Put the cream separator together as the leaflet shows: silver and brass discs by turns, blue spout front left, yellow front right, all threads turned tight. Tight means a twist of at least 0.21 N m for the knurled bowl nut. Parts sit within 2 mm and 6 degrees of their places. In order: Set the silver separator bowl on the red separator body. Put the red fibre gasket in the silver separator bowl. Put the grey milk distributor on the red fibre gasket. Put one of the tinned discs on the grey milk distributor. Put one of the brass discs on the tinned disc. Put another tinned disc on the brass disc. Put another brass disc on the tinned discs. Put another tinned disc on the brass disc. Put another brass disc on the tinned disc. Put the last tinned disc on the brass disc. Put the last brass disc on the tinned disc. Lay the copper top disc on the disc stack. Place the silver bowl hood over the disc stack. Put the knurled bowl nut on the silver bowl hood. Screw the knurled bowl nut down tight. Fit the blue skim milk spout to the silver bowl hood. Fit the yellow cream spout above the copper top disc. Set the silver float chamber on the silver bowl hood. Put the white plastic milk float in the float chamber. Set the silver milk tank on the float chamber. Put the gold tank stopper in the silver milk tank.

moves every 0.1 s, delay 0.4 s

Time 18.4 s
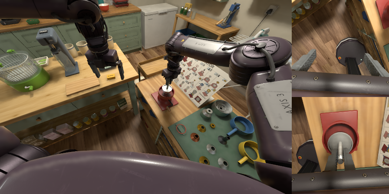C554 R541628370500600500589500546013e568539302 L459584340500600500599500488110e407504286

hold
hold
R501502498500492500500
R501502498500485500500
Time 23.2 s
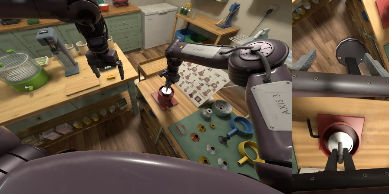C554 R541634370500600501441499581013e569540302 L459584340500600500599500488110e407504286

hold
hold
R501500498
hold
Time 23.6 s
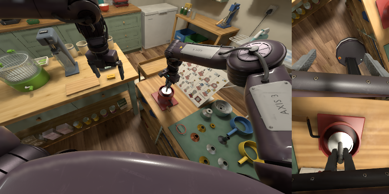C554 R541634370500600501441499581013e569540303 L459584340500600500599500488110e407504286

hold
R501492497
R502478496
R503470493500501500500
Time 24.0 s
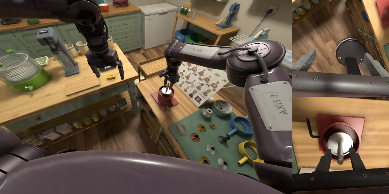C554 R541635370500600501441499581040e569540302 L459584340500600500599500488110e407504285

R503471489500502500500
R505478485500505500500
R506489482500510500500
R507499480500514500500
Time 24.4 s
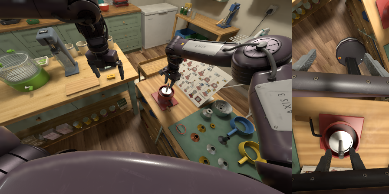C554 R541629369500600501441499581040e570537302 L459584340500600500599500488110e407504285

R507504479500516501500
R507509478500517501500
R507513476499517500500e517506495
R507515476499518500500
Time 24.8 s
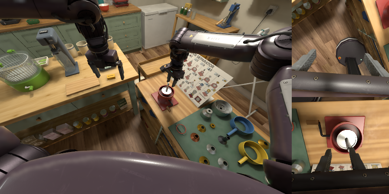C554 R543621363500600501451499587040e577531299 L459584340500600500599500488110e407504286

R507516476500518500500
R508517476500518500540
R508516476500518500540
R508516476500518500540
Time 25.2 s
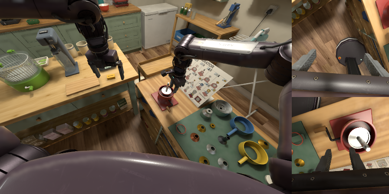C554 R546626353500600501475499597040e587533296 L459584340500600500599500488110e407504286

R507517476500518501536
R507517477500518501500
R507516477499518500500
R507516476499518500500e511509493
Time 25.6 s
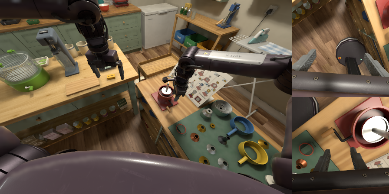C554 R549634343501600501503499600052e596538292 L459584340500600500599500488110e407504286

R507516476500518500500e513508491
R507516476500518500500
R507516476500518500500
R507516477500518500500
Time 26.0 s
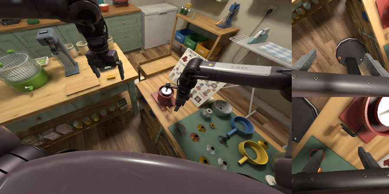C554 R552641334500600500531499595080e603543289 L459584340500600500599500488110e407504286

R508516477500517500500
R507517476500517501500
R507517476500518501500
R507516476500518500500
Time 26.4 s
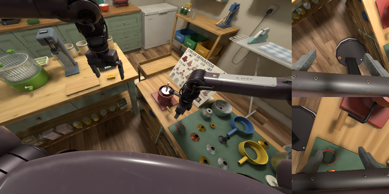C554 R555649323500600501556499583081e609547284 L459584340500600500599500488110e407504286

R507516477500518500500e507508491
R507516477500515500500
R506515478500510500500
R505511483500506500500
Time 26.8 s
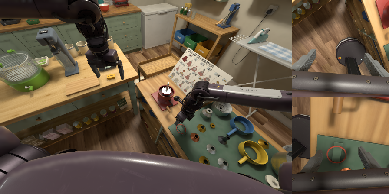C554 R559656313500600501577500564081e614553279 L459584340500600500599500488110e407504286

hold
hold
hold
hold
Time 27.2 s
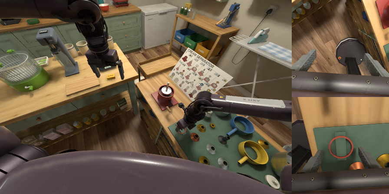C554 R562663304500600500588500547081e618556274 L459584340500600500599500488110e407504286

hold
hold
R500499500
hold
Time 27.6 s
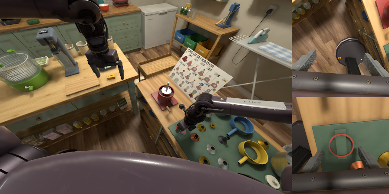C554 R562664303500600501589500546081e619557273 L459584340500600500599500488110e407504286

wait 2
R500505502
R500510503
R500512502
R500511501
R500508499
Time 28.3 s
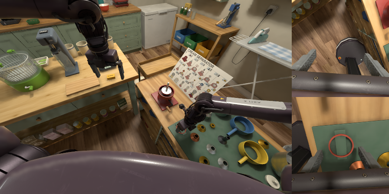C554 R562664303500600501589500546081e619557273 L459584340500600500599500488110e407504286

R500504498
R500501499
hold
hold
